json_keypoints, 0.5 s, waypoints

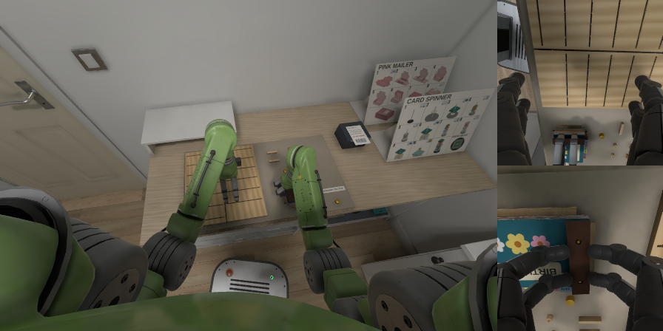R 448 -126 53, 1 -1 -100, -25 97 -2, 18, tips 18 -18 130, 18 16 131, -18 17 131, -18 -17 131. L 416 111 167, 0 0 -100, 97 26 0, 126, tips 18 74 147, 18 -75 147, -18 -74 147, -18 74 147. Base. Camera 100 7 813, 51 5 -86, 10 -99 0
{"right": {"points": [447.5, -123.8, 173.0, 453.0, -144.0, 53.3, 443.4, -107.1, 52.7], "thumb": [18.5, -18.0, 130.4], "index": [18.4, 16.2, 130.9], "middle": [-18.4, 16.5, 131.0], "ring": [-18.4, -17.5, 130.7]}, "left": {"points": [415.3, 111.1, 287.0, 486.2, 129.7, 167.1, 345.0, 91.9, 166.9], "thumb": [18.5, 73.8, 146.9], "index": [18.4, -74.5, 146.8], "middle": [-18.4, -74.2, 146.9], "ring": [-18.4, 74.2, 147.1]}, "base": [0.0, 0.0, 0.000]}

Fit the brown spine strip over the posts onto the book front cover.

{"right": {"points": [448.0, -123.2, 162.1, 453.6, -143.3, 42.6, 444.4, -108.4, 41.7], "thumb": [18.5, -18.0, 129.9], "index": [18.4, 15.7, 130.4], "middle": [-18.4, 16.0, 130.5], "ring": [-18.4, -17.0, 130.2]}, "left": {"points": [416.1, 111.4, 286.9, 486.5, 129.4, 166.6, 345.3, 91.7, 167.1], "thumb": [18.5, 73.7, 147.0], "index": [18.4, -74.4, 146.9], "middle": [-18.4, -74.0, 147.1], "ring": [-18.4, 73.9, 147.3]}, "base": [-0.1, -0.2, 0.000]}
